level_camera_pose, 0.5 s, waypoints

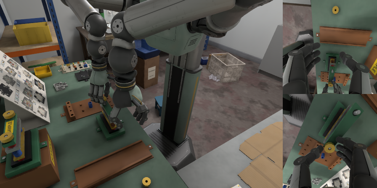R -174 463 621, -3 100 -4, -37 -4 -93, 35, tips 0 -27 145, 23 25 147, 0 26 147, -23 25 147. L -40 418 425, 4 100 1, -87 4 -49, 52, tips 0 36 145, 23 -34 146, 0 -34 147, -23 -34 146. Base. Camera 600, 0 58 81, 100 0 0
R457616405497600496463496407035t500500500i500500500m500500500r500500500 L490604356504600501413504451052t500500500i500500500m500500500r500500500 B500500500

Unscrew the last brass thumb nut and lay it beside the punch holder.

R457616405497600497442496418012t500502500i500492500m500491500r500491500
